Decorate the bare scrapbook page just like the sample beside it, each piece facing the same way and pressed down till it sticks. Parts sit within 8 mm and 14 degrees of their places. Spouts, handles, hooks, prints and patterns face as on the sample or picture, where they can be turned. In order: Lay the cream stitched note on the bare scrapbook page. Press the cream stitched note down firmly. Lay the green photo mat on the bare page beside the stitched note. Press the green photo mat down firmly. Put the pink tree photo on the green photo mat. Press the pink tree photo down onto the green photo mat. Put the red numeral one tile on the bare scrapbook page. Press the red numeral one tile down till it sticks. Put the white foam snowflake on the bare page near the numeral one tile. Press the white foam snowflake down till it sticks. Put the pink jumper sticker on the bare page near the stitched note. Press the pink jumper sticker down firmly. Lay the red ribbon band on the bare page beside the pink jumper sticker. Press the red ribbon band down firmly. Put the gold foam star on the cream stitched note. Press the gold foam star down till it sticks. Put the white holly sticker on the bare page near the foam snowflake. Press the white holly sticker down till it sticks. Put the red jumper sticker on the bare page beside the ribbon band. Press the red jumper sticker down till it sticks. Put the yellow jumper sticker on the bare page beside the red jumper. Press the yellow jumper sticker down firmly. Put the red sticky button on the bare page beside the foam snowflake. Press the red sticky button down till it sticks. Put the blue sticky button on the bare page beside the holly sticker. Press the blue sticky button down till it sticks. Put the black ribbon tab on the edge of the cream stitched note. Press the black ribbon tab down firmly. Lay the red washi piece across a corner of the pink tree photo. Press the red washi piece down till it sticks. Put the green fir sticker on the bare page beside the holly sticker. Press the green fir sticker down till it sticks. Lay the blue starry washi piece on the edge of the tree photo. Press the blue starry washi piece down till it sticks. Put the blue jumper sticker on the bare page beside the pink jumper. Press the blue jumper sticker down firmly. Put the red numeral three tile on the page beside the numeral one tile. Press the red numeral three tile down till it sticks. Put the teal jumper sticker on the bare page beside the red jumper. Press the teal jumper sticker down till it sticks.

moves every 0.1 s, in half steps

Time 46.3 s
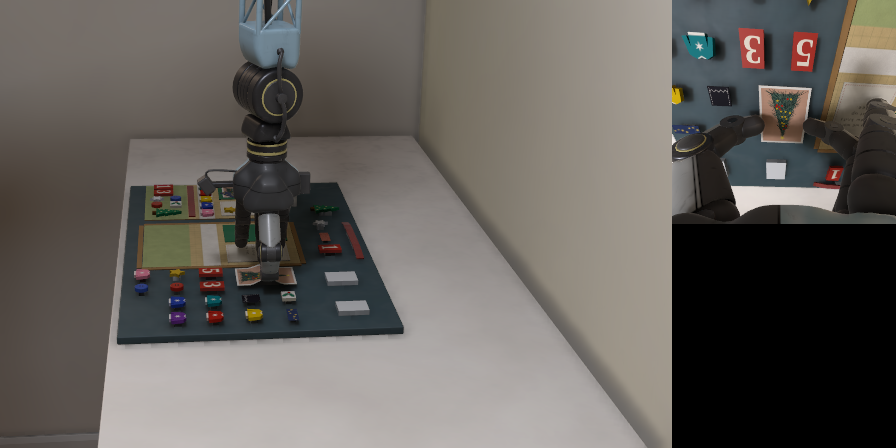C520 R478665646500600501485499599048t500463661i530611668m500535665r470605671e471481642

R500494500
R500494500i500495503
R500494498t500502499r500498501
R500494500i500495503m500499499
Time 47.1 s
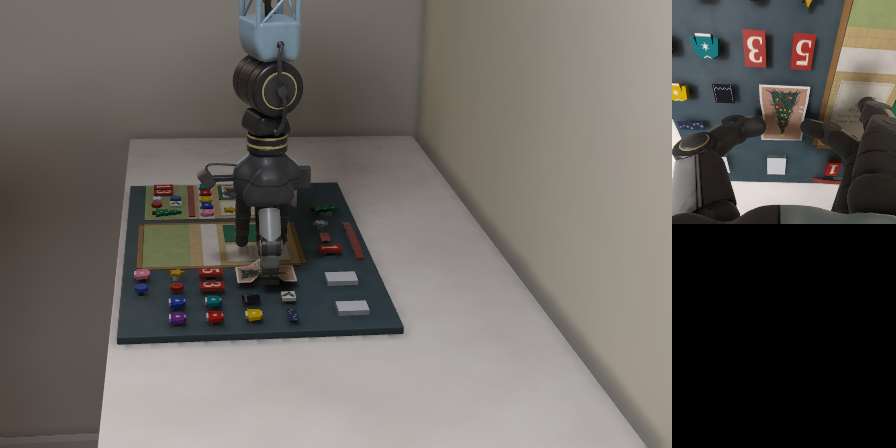C520 R478663645500600501485499599042t500466659i530602673m500531662r470600673e470479642

Rt500506498i500498501m500494497
Ri500501499m500495497r500503499
R498498500t500504499i500506497m500498498r500507496
R498492502i500509494r500509494
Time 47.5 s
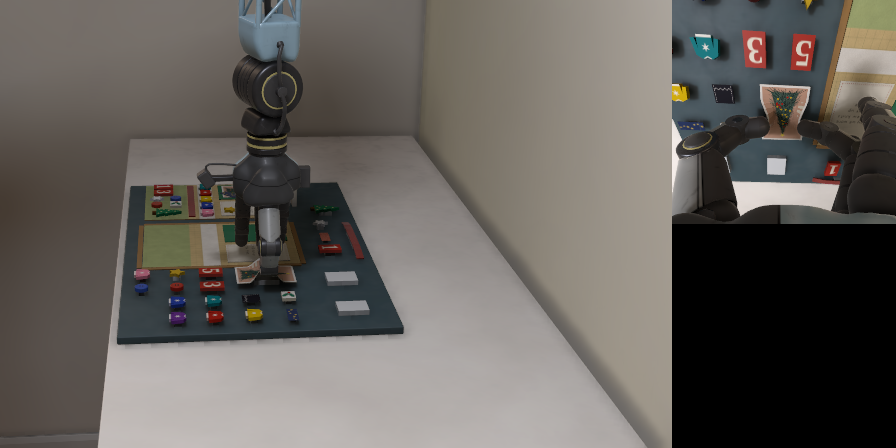C520 R478663645500600501485499599033t500470658i530603672m500527659r470603672e470479642

R499488508i500510494m500501501r500510494
R497492526i500510494r500510494
R494496548i500508494r500508495
R491498571i500505496r500505496
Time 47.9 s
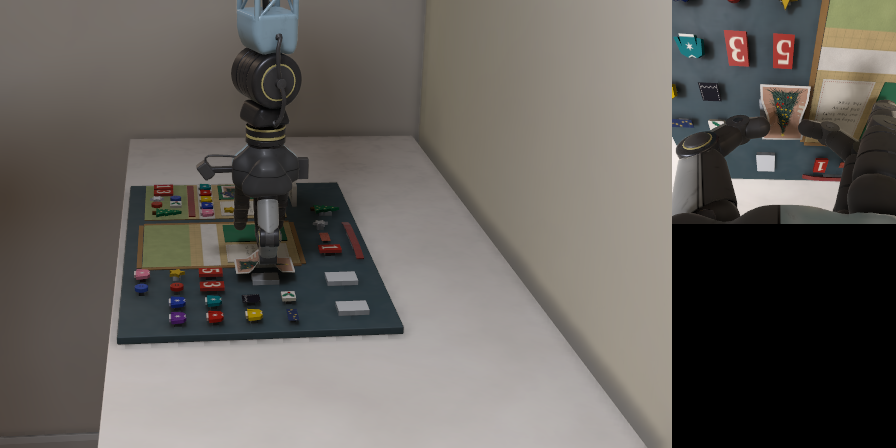C520 R477661653500600501485499599034t500471658i530616664m500528660r470616664e468477646

R487500587i500505496r500504497
R484500595r500503497
R486500599i500508493r500503498
R484500599r500502498
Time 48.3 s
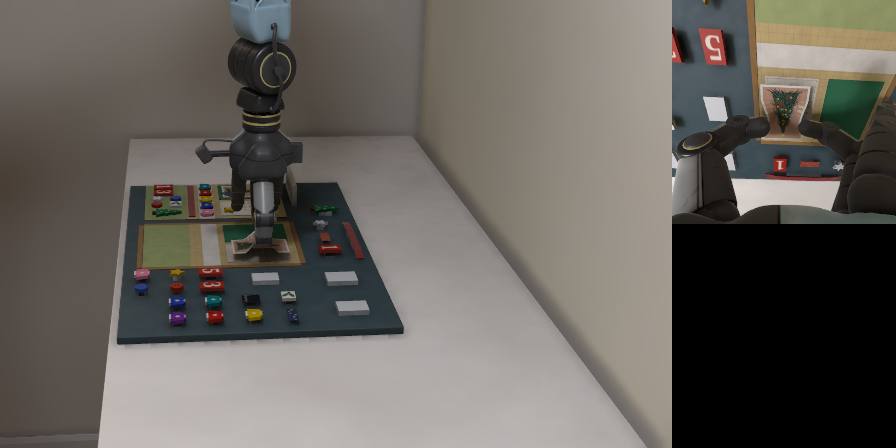C520 R474661674500600501485499599034t500471658i530620661m500528660r470618663e461478662

R484500599r500505496e459506573
R485500593e459508568
R488502583e463508558
R490504561e473510541
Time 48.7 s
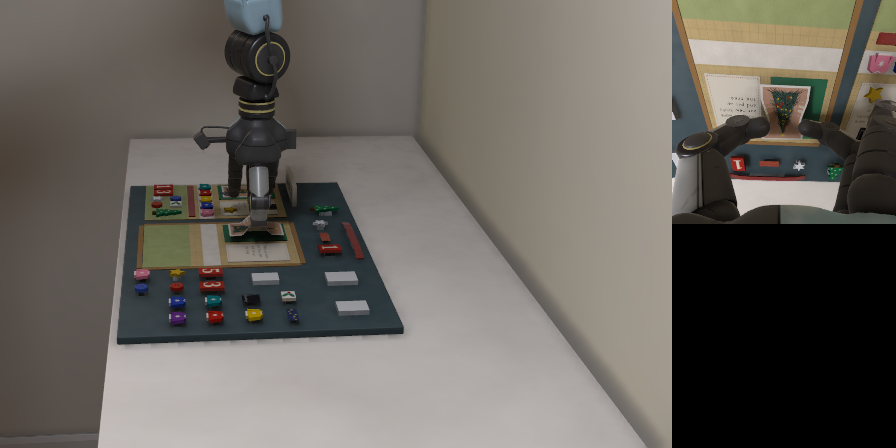C520 R471662693500600501485499599034t500471658i530618662m500528660r470622660e453479677

R495506540e483510526
R498504518502500500500i500505496e493506511
Re500500500
hold
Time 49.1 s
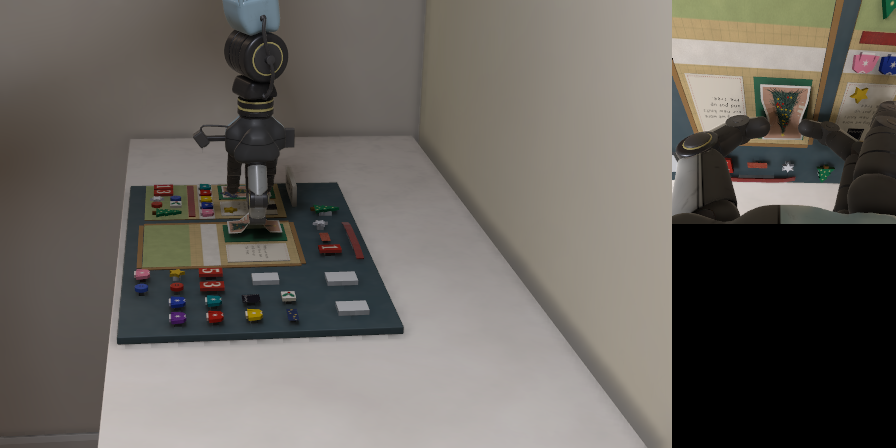C520 R471662697500600501485499599034t500471658i530621661m500528660r470622660e450481681

hold
R502510498
R502520496
R500522496
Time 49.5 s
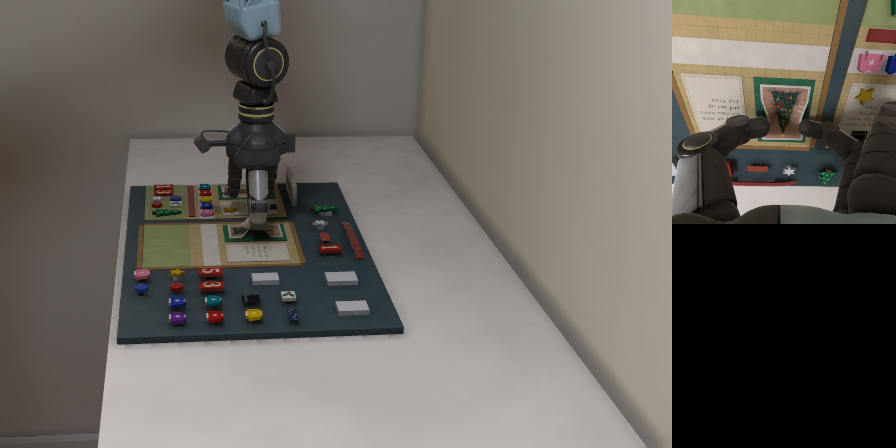C520 R471665696500600501485499599035t500470657i530622659m500529660r470622660e451483680

R500516498
R500514498t500498503m500501502r500502498
Rt500494506i500502498m500505505
Rt500490508m500507507r500503497
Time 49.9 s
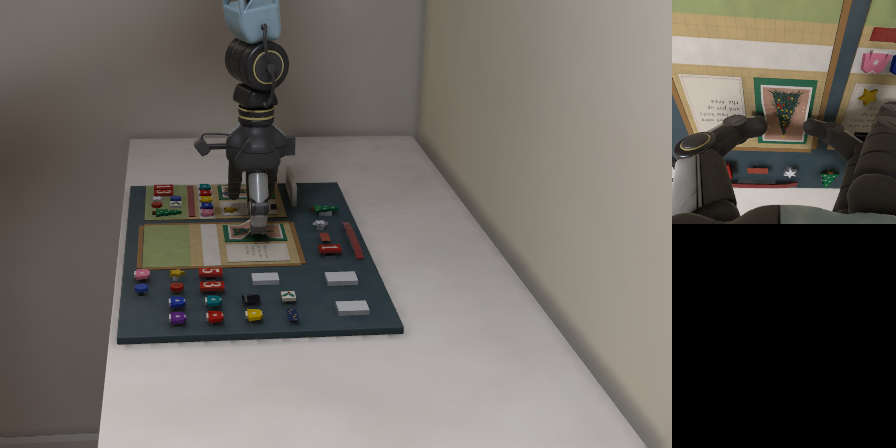C520 R471666696500600501485499599048t500465660i530622659m500536664r470621660e451484680

Rt500492506i500503497m500505505r500504496
Rt500495503m500504503
R498498500m500501501
Rt500499500i500504496
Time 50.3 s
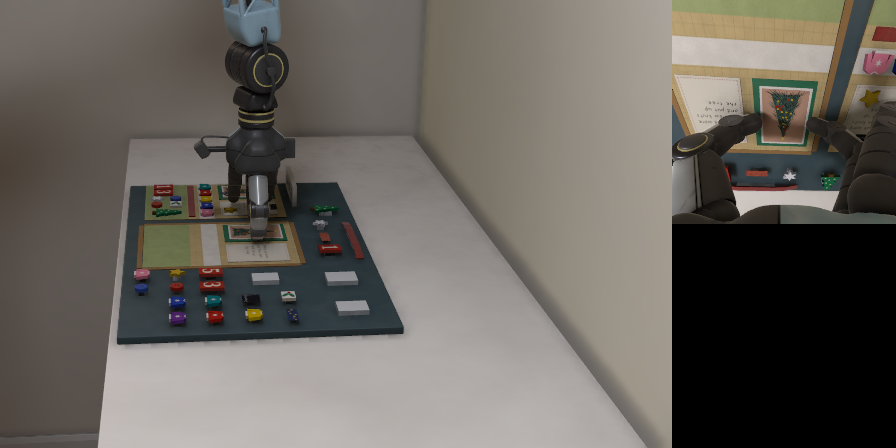C520 R471667696500600501485499599057t500459665i530622659m500540668r470622660e451485680

Rt500500499r500505496
hold
Rt500498500r500502498
hold
Rt500499501
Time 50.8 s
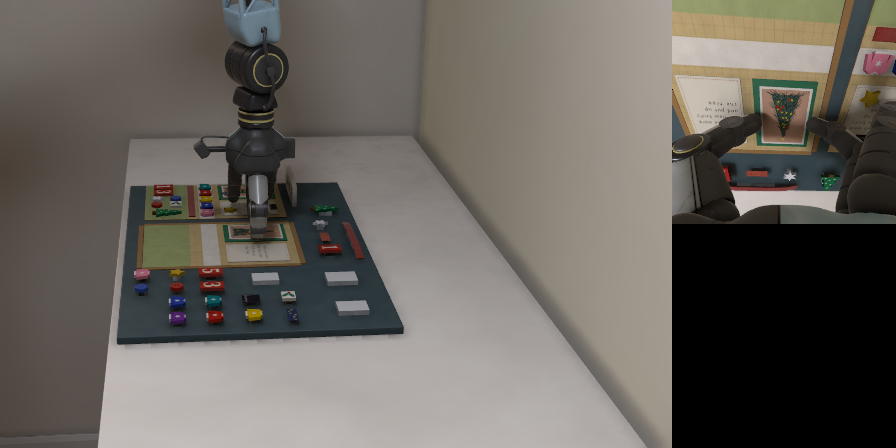C520 R471667696500600501485499599057t500459665i530622659m500540668r470625657e451485681

R500498500t500501498i500503497m500498498
R500494500t500505493m500495492
R500490500t500508493m500492492
R500492500t500510495i500503497m500491495
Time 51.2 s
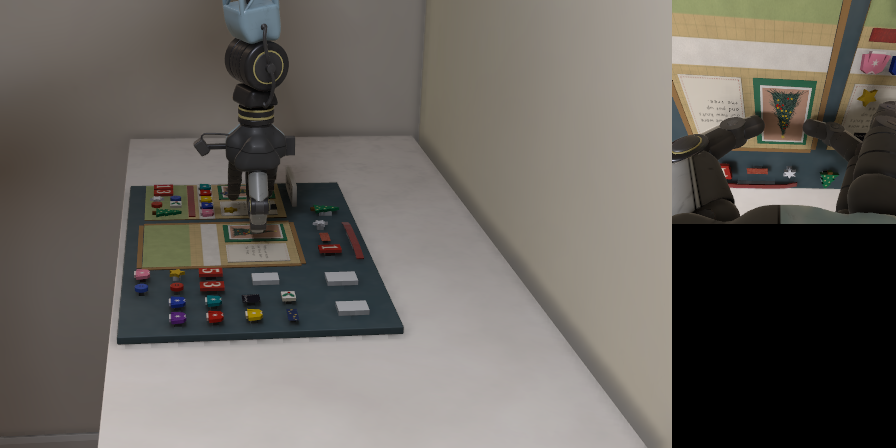C520 R471666696500600501485499599047t500463660i530621660m500534661r470625657e451484680

R500496500m500490499
R500500500502502500500t500505500m500489500
R500502500504502500500t500504501m500488500
Rt500504501m500495500
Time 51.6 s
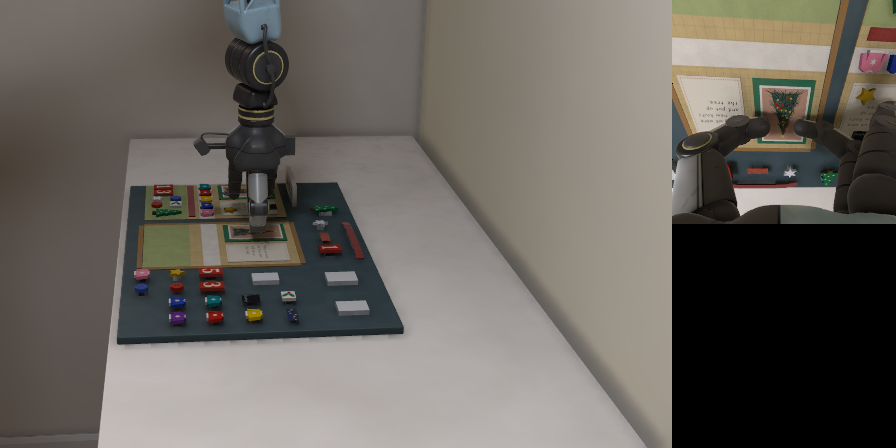C520 R471666696500600503486497599025t500471658i530621661m500520660r470625657e452483679

R500502500502498500500t500507501m500495500
R500504500502500500500t500509500
R502504500504500500500t500499499i500503497m500498499r500499501
R502504498t500498499i500503498m500498499r500497502
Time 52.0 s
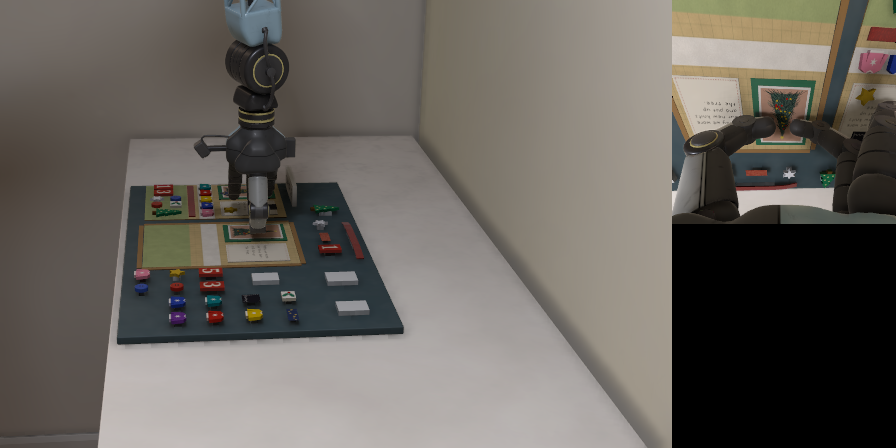C520 R471666696500600505486495599017t500476658i530620661m500517660r470624657e454484677

R500502498504500500500t500501500i500504496m500499500r500500499
R498502502t500505500r500501499
R500504500502500500500t500506500
R502504500502500500500t500501500i500500501m500499500r500500501
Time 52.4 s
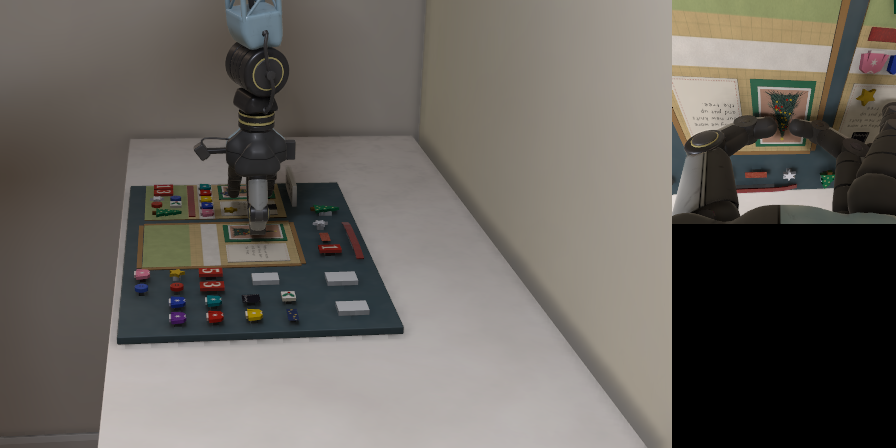C520 R471667696499600506486494599013t500480658i530624657m500516660r470625657e456485675

R502504500504500500500t500501500i500501500m500501500r500500501
R500502500m500499500
Rt500502500m500501500
Rr500501499
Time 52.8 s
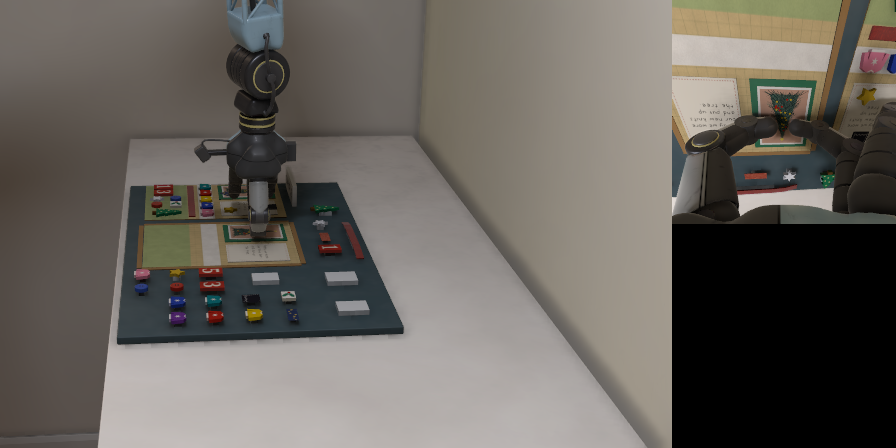C520 R471668697499600508486492599013t500480658i530623658m500516660r470623658e457486672

Rm500498500
Rt500505500m500495500
hold
Rt500505500m500495500
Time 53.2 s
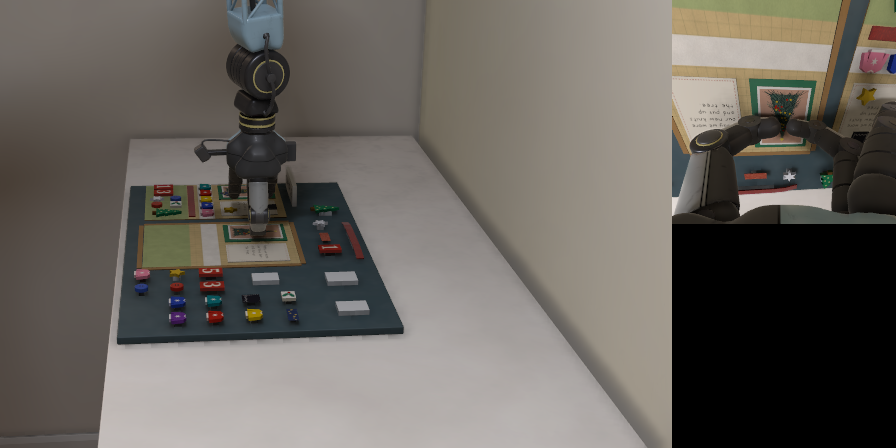C520 R471668697499600508486492599005t500484658i530623659m500512660r470623658e457486672

Rt500504500m500495500
Rt500504500m500495500
Rt500504500
R500504500t500501500m500499500
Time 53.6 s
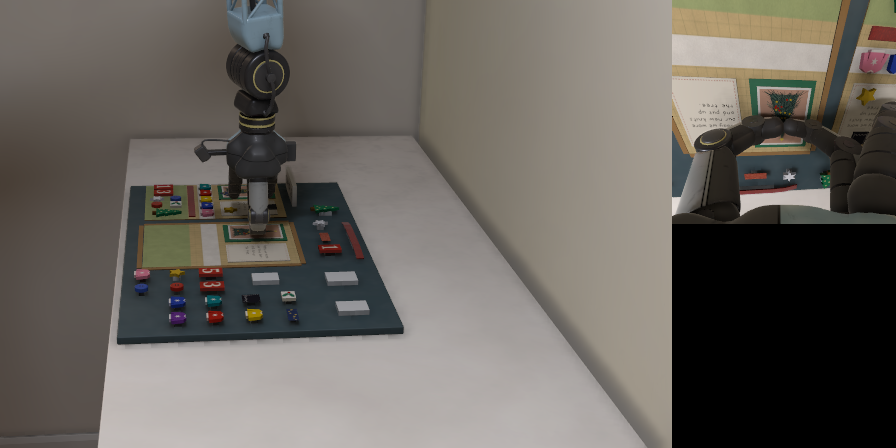C520 R471668697499600508486492599000t500488658i530623659m500509661r470623658e457486672

R500510498t500500499i500501499m500498499r500501499
R500516498t500500499r500499500
R500518498i500500499
R498520500i500500499
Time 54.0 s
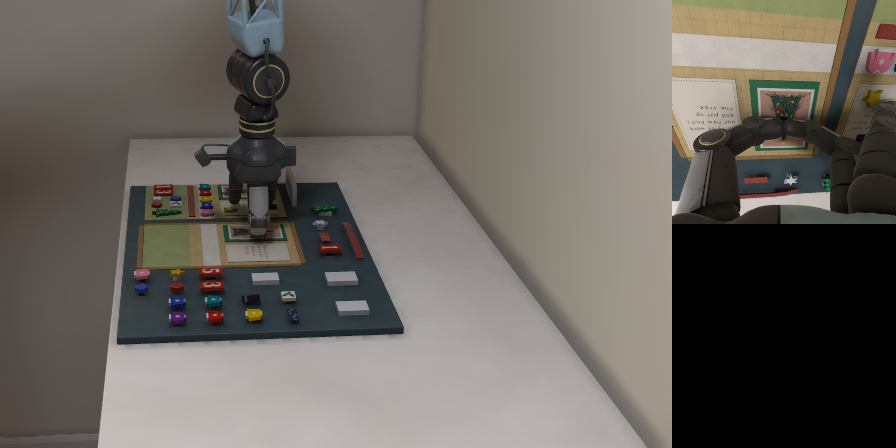C520 R471669696499600508486492599000t500488656i530621660m500508660r470619662e457488672

R498524500r500503497
R498524500
hold
hold
R498506502r500503497
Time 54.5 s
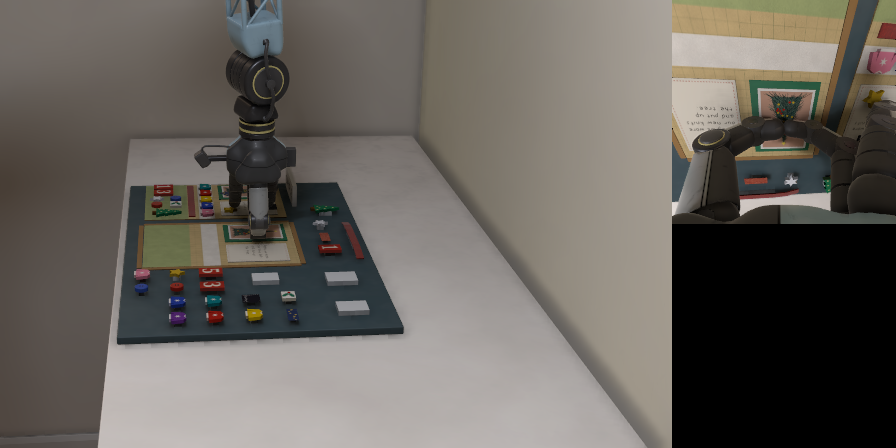C520 R471670696499600508486492599000t500489654i530618663m500508658r470617664e457488673

R500490502t500498503i500505496m500501502r500506495
R506474497t500493502i500507494m500507501r500508493
R520462486t500490501i500508493m500512500
R546468467t500488501i500505496m500514500
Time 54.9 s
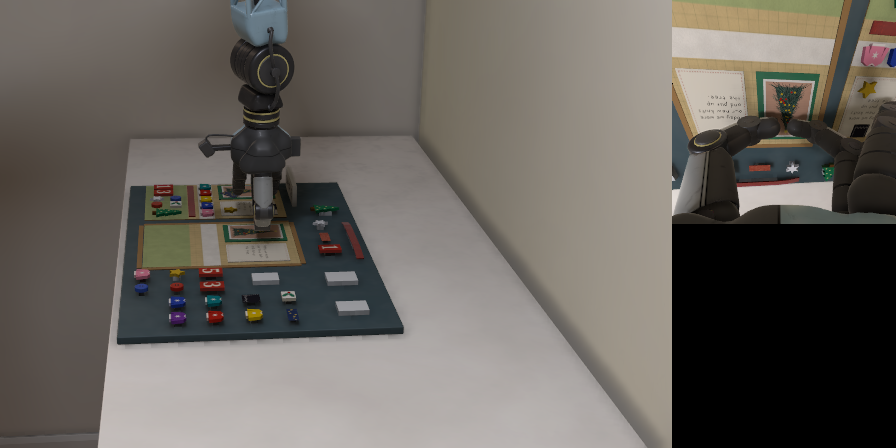C520 R474664694499600508486492599012t500481658i530623658m500516660r470621660e458483671

R568480454498500500500r500505496
R582492444m500505500
R586496442r500503497
R584500442
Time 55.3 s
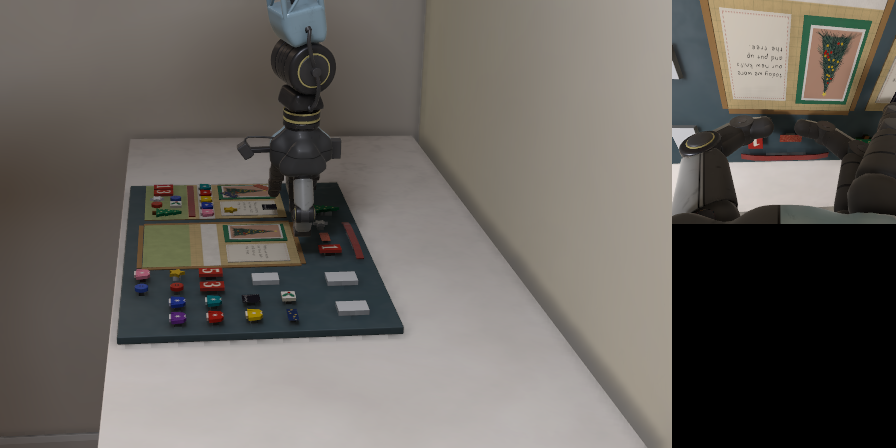C520 R490662684499600507486493599025t500475658i530625657m500523660r470625657e464483658

R577504447498500500500
R557510463
R535512478
R516508488
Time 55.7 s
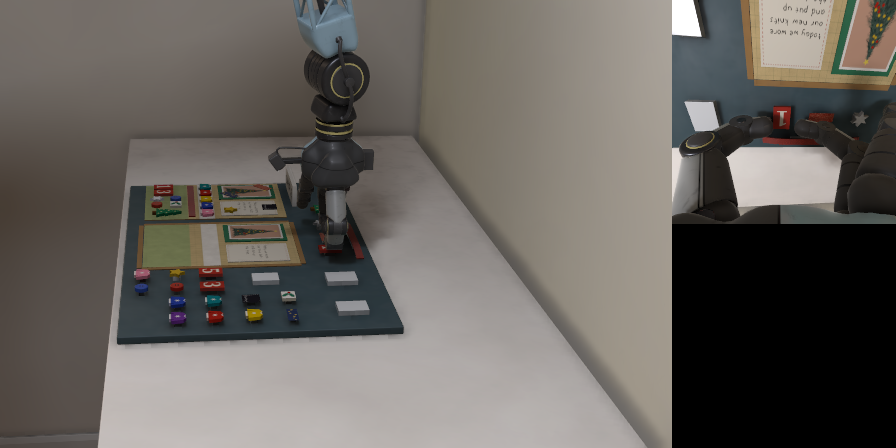C520 R502664675499600506486494599026t500474658i530625657m500524660r470625657e469487650

hold
hold
hold
R500506502
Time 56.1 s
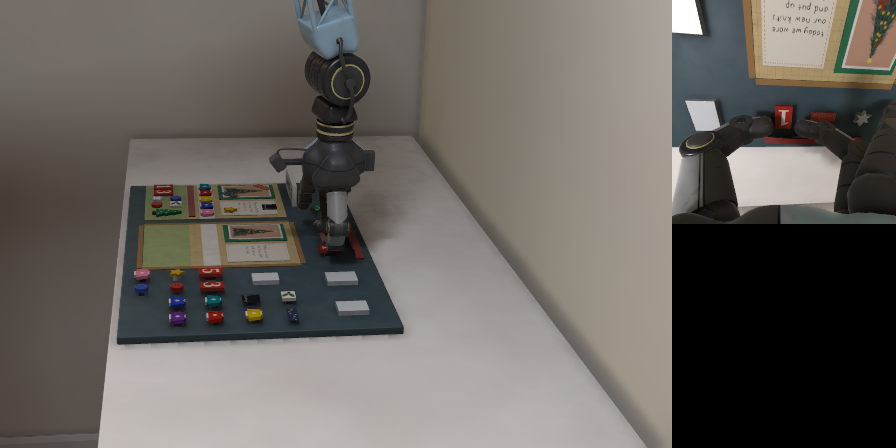C520 R503664675499600506486494599026t500474658i530625657m500524660r470625657e469487649

R500512502
R498514502
R500512502
R500508500
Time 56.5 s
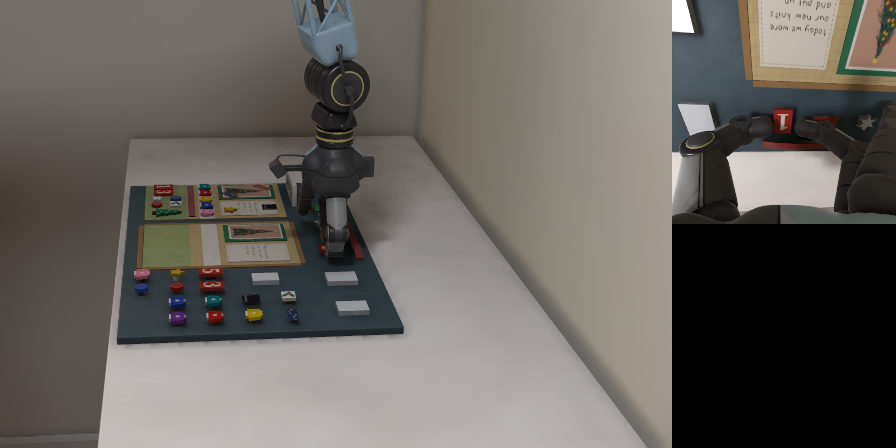C520 R503667675499600506486494599026t500474658i530625657m500524660r470625657e469490650

hold
hold
Rt500505500m500497500
Rt500506500m500495500
Rt500506500
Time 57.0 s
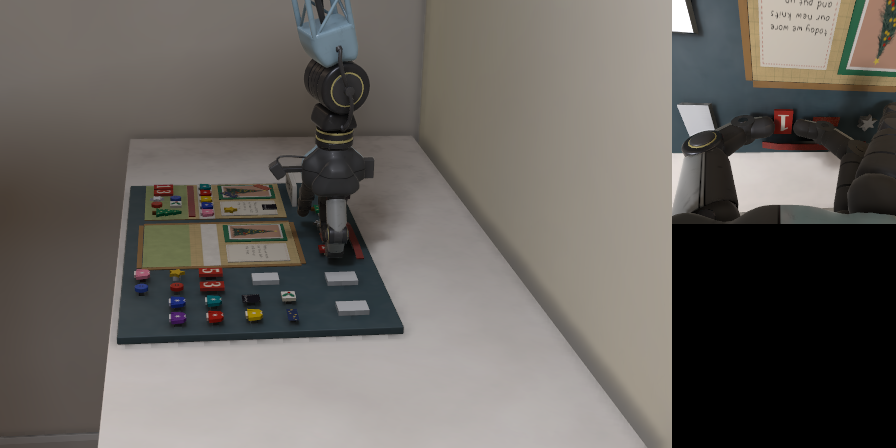C520 R503667675499600506486494599021t500477658i530625657m500521660r470625657e469490650

Rm500495500
Rt500498499m500495500
Rt500499499m500499500
Rt500501498i500497503m500498498r500496503
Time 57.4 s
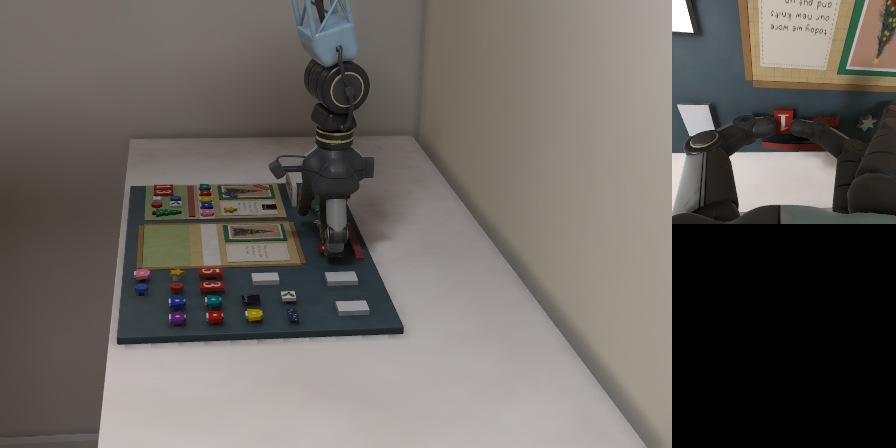C520 R503667675499600506486494599016t500478658i530625657m500517660r470625657e469490650

Ri500495505r500493506
Rm500498499r500493506
Rt500502500i500496503r500494505
Rr500495504
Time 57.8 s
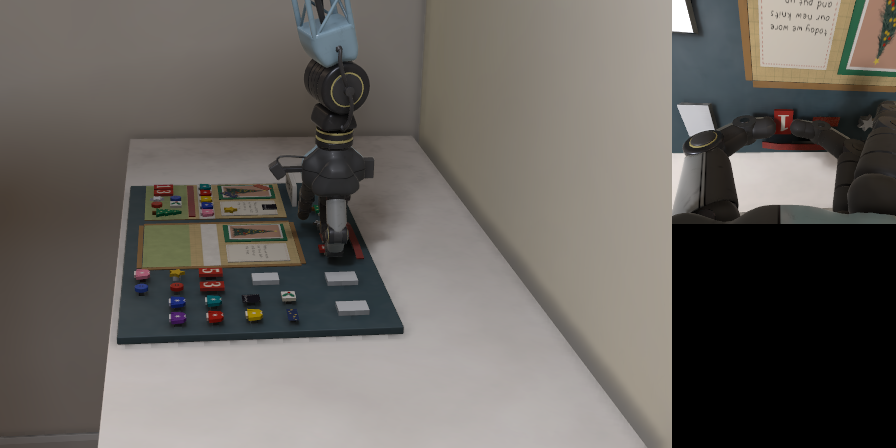C520 R503667675499600506486494599016t500478658i530620661m500518660r470617663e469490650

Ri500497502r500496503
Ri500495504
R500498500
R500494500
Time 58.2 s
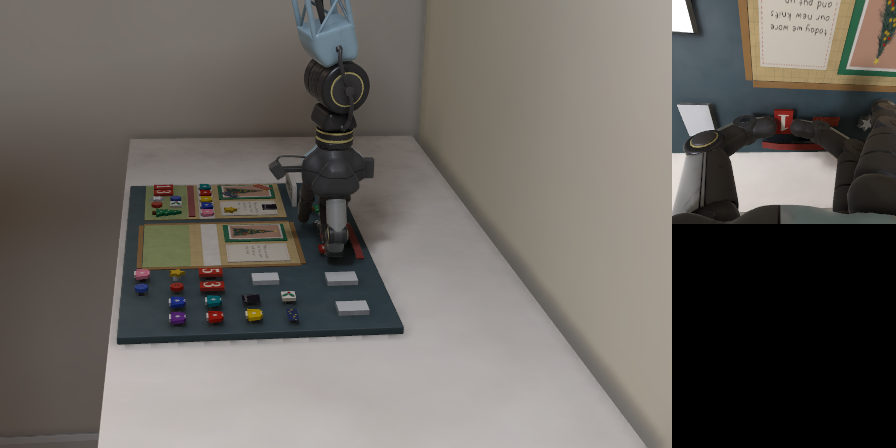C520 R503667675499600506486494599016t500478658i530616664m500518660r470614666e469490650

R496488501
R490478503
R469476510
R439482521
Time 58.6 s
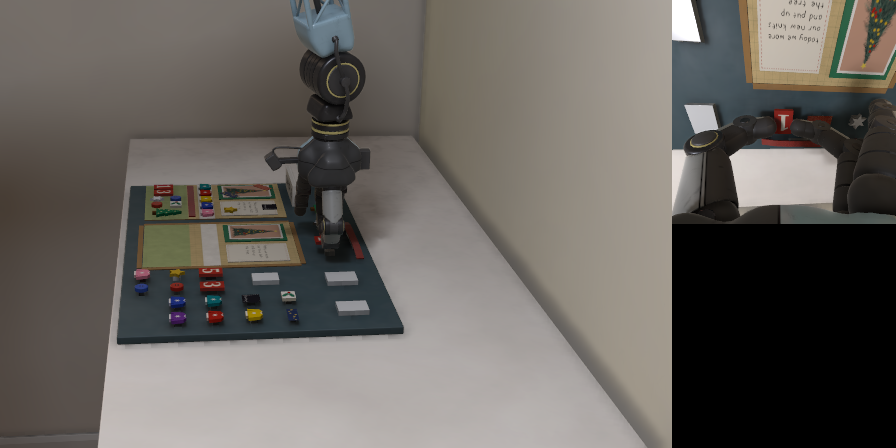C520 R500663676500600506486494599016t500478658i530614666m500518660r470614666e468485651

R414492528
R401496532
R395498531
R393500533500500502500
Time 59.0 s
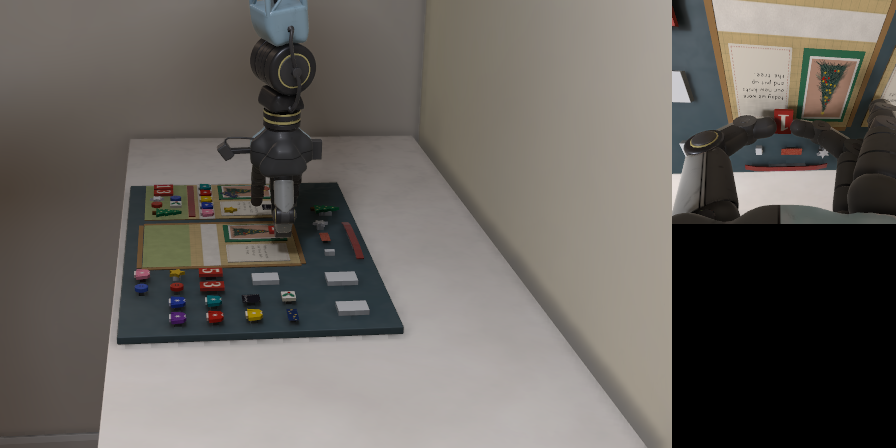C520 R482662682500600506486494599016t500478658i530614666m500518660r470614666e462480662

R393500533
R393500533
R393500533
R393500533
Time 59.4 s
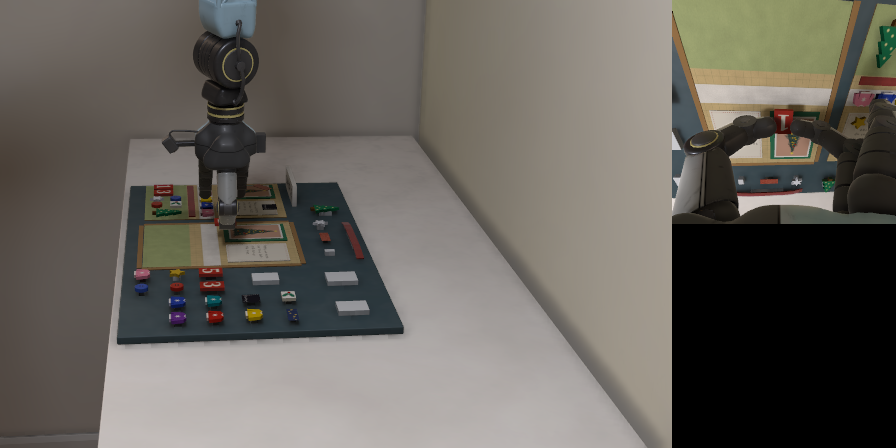C520 R459662689499600506486494599016t500478658i530614666m500518660r470614666e454478675

R397502534
R401504532e455504557
R418510526e460512549
R446518515e476520531
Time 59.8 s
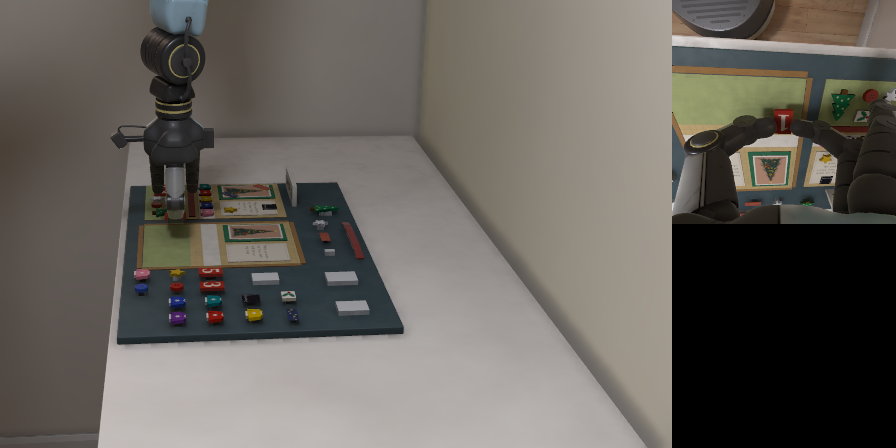C520 R435663697499600506486494599016t500478658i530614666m500518660r470614666e443479688

R473518507e490520515
R492510503500500500500e497510506
hold
hold
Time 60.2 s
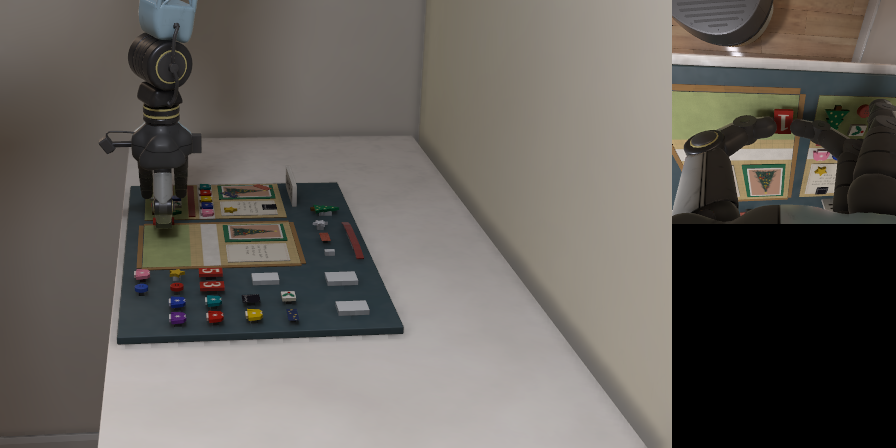C520 R432666698499600506486494599016t500478658i530614666m500518660r470614666e442482691

R500500498
hold
hold
R500498498
hold
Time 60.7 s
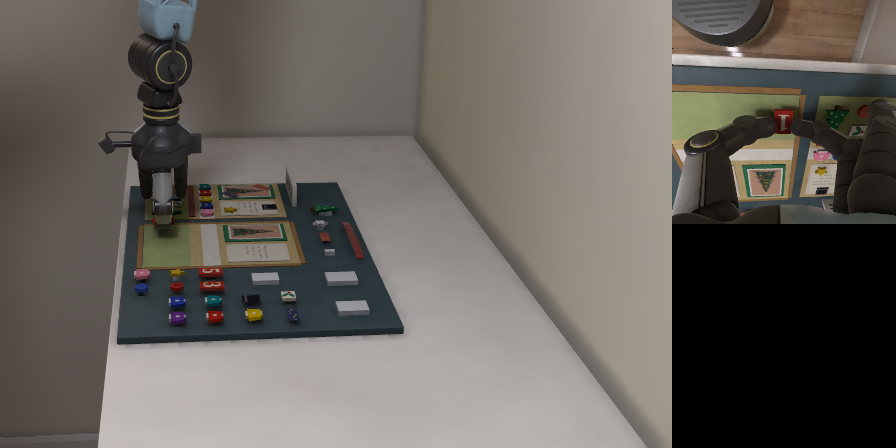C520 R432666698499600506486494599016t500478658i530614666m500518660r470614666e442482690

hold
hold
R500506500t500502499i500501499m500498500
R500512500
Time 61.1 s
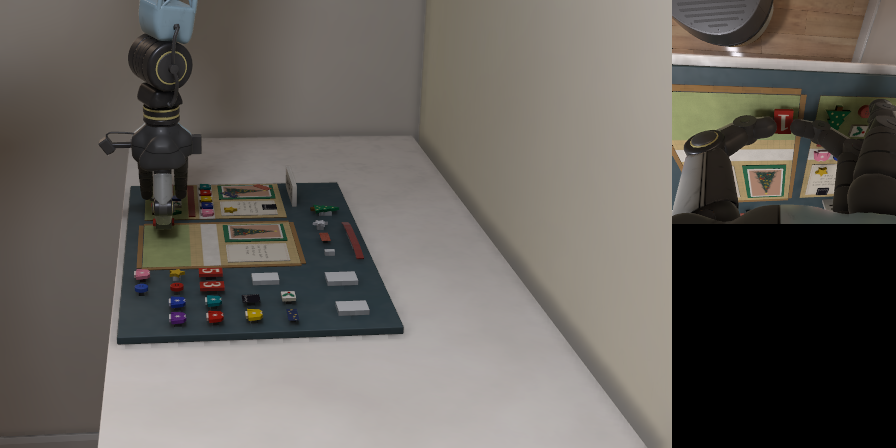C520 R432666698499600506486494599016t500478658i530614666m500518660r470614666e442482690

R500514500r500501499
R500512500t500501499i500501499m500499499
R500508500t500501500i500500501
Rt500499500m500500499r500500501
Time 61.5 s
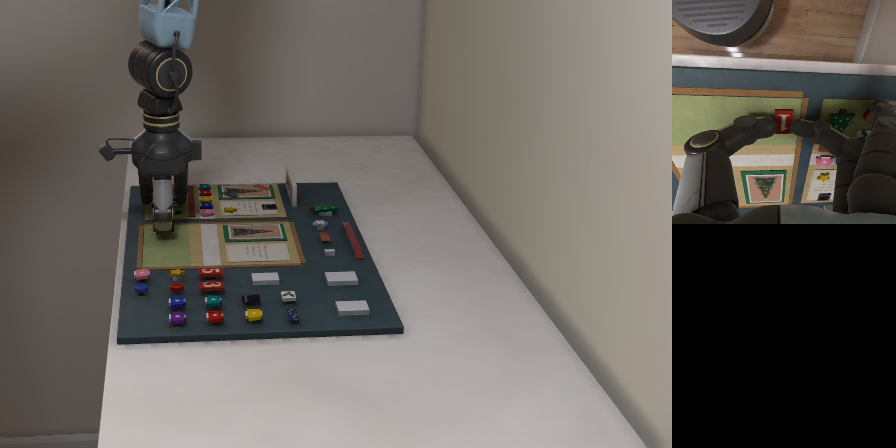C520 R432669698499600506486494599016t500479658i530615665m500518661r470615665e442485691

Rm500501500
Rt500498500
Rt500497500i500503498m500504500r500502498
Ri500505496r500504496
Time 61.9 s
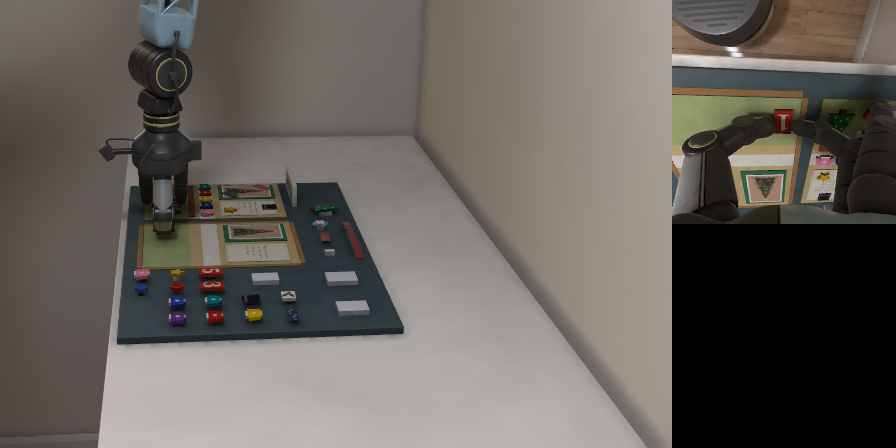C520 R432669698499600506486494599021t500476658i530616664m500520660r470615665e442485691

Rr500505496
Ri500505496r500506495
Ri500505495r500505496
Ri500505496r500504496
